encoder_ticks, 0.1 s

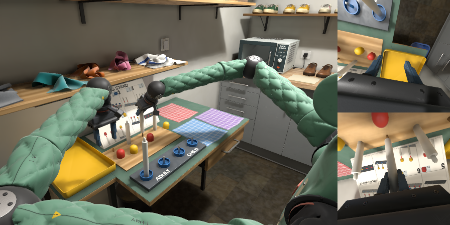R joints 113 31 -111 95 -110 62 -108, 951 -82 153, 64 0 -77, 0 100 0, 21. L joints 108 46 -95 99 -77 95 -127, 791 227 193, 0 -1 -100, 0 100 -1, 60. Torso joints 476. Base. Camera 114 603 645, 61 -67 -42, -74 -67 0
3332,2395,779,3126,798,2753,821,21,3277,2570,970,3177,1175,3133,606,60,476,0,0,2048

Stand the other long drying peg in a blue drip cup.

3346,2399,787,3140,810,2768,821,0,3277,2570,970,3177,1175,3133,606,60,476,0,0,2048
